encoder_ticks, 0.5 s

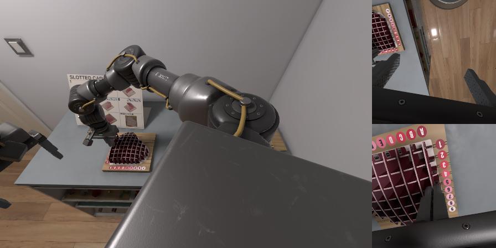R joints 85 29 -114 71 -63 4 -160, 592 -308 92, 0 0 -100, 92 40 0, 1. L joints 134 -11 -121 95 -44 40 -159, 454 -56 394, 0 0 -100, 0 100 0, 110. Torso joints 859. Base. Head -66 49. Camera 83 -71 732, 27 -60 -75, -91 -41 0
3013,2378,747,2855,1330,2095,233,1,3578,1919,666,3129,1542,2503,233,110,859,0,0,2048,1302,2605

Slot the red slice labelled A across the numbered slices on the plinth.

3013,2377,747,2852,1330,2097,232,16,3578,1919,666,3128,1542,2503,233,110,859,0,0,2048,1303,2605
